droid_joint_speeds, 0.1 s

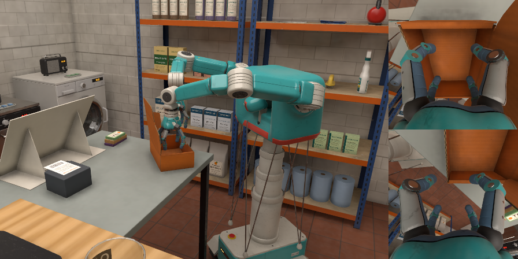R joints 99 44 -87 92 103 -80 116, 480 -119 922, -1 0 -100, 65 -76 -1, 80, tips 0 -47 123, 46 0 123, 0 47 123, -47 0 123. L joints 108 19 -108 55 -56 71 89, 559 34 893, 0 -1 -100, 76 65 -1, 84, tips 0 49 123, 49 0 124, 0 -49 123, -51 0 124. Torso joints 376. Base. Camera 976 1266 1424, -37 -87 -34, -92 39 2

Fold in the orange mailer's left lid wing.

[0.03, -0.30, 0.03, -0.20, -0.01, -0.01, 0.11, 0.36, 0.000, 0.000, 0.000, 0.000, 0.000, 0.000, 0.000, 0.000, 0.000, 0.000, 0.000, 0.000, -0.02, 0.83, 0.15, 0.80, 0.06, -0.32, -0.12, 0.29, 0.000, 0.000, 0.000, 0.000, 0.000, 0.000, 0.000, 0.000, 0.000, 0.000, 0.000, 0.000, 0.000, 0.000, 0.000, 0.00]
